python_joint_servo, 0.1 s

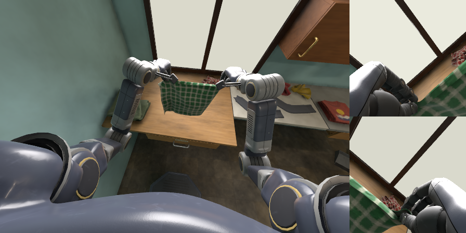R joints 23 35 -30 115 14 -87 11, 540 -162 1173, 34 5 -94, 93 13 35, 0, tips 18 51 122, 22 66 125, 3 60 125, -13 59 122, -28 61 109. L joints 18 39 -33 111 13 -86 15, 550 107 1175, 34 -7 -94, -92 20 -34, 0, tips 16 -41 125, 22 -53 127, 6 -51 125, -13 -47 122, -28 -49 109. Torso joints 712. Base. Head 8 58. Camera 96 7 1559, 53 7 -85, 14 -99 0
right.servo_j([0.399, 0.617, -0.524, 2.009, 0.238, -1.526, 0.189])
right.gripper.move(0.000)
right.move_thumb(0.018, 0.051, 0.122)
right.move_index(0.022, 0.066, 0.125)
right.move_middle(0.003, 0.060, 0.125)
right.move_ring(-0.013, 0.059, 0.122)
right.move_little(-0.028, 0.061, 0.109)
left.servo_j([0.314, 0.677, -0.582, 1.941, 0.234, -1.498, 0.256])
left.gripper.move(0.000)
left.move_thumb(0.016, -0.041, 0.125)
left.move_index(0.022, -0.053, 0.127)
left.move_middle(0.006, -0.051, 0.125)
left.move_ring(-0.013, -0.047, 0.122)
left.move_little(-0.028, -0.049, 0.109)
torso.move(0.712)
base.move(0.000, 0.000, 0.000)
head.move(0.139, 1.012)

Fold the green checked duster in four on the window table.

right.servo_j([0.398, 0.619, -0.523, 2.001, 0.238, -1.522, 0.188])
right.move_thumb(0.020, 0.079, 0.104)
right.move_index(0.021, 0.050, 0.119)
right.move_middle(0.004, 0.049, 0.120)
left.servo_j([0.315, 0.678, -0.580, 1.932, 0.238, -1.493, 0.252])
left.move_thumb(0.020, -0.078, 0.104)
left.move_index(0.019, -0.030, 0.115)
left.move_middle(0.005, -0.040, 0.120)
left.move_little(-0.028, -0.050, 0.109)
base.move(-0.013, -0.004, -0.001)
head.move(0.137, 1.011)
